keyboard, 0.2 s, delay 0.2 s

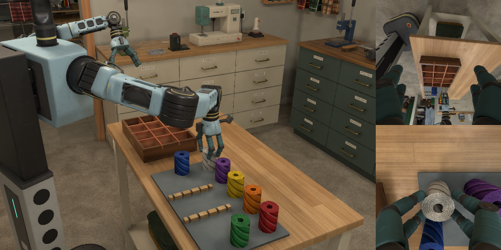R 76 669 1161, 0 100 0, 43 0 -90, 40, tips 19 -28 131, 19 29 131, -19 28 131, -19 -27 131. L -300 498 1676, 24 88 -42, 86 0 50, 112, tips 19 66 131, 19 -66 131, -19 -66 131, -19 66 131. Base. Camera 748, 0 44 90, 100 0 0

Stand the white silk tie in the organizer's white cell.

R> r27 x16 thumb 0 -4 2 index 0 5 2 middle 0 5 3 ring 0 -5 2
